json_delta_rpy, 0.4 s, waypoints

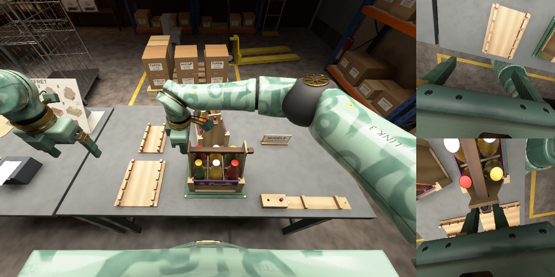R 429 82 238, 0 -1 -100, -100 1 0, 26. L 358 382 310, 0 0 -100, 0 -100 0, 110. Base. Head 0 52. Camera 106 0 694, 62 0 -78, 0 -100 0

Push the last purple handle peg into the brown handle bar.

{"right": {"position": {"x": 12.6, "y": -18.7, "z": 32.9}, "rotation": {"roll": 0.0, "pitch": -0.1, "yaw": -3.4}, "grip": 0.28}, "base": {"forward": -0.1, "left": 0.1, "turn_left": 0.0}}
